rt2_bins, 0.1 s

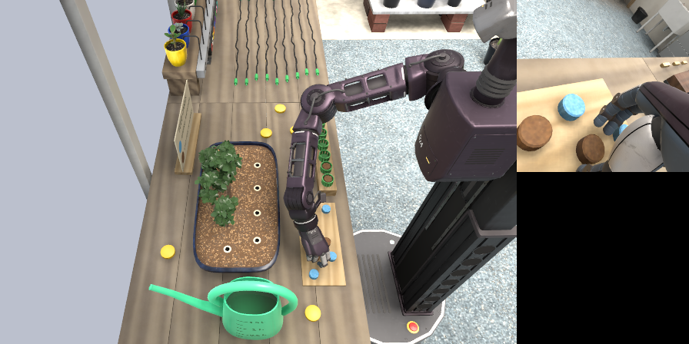R 369 131 30, 0 0 -100, -48 87 -1, 40, tips 13 13 105, 20 65 105, 5 65 105, -9 34 55, -18 34 49. Base. Camera 537 601 1060, -1 -60 -80, -100 2 -1

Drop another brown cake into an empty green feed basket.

0 128 128 127 128 128 128 130 128 128 128 128 128 128 128 128 128 128 128 128 128 128 128 128 128 128
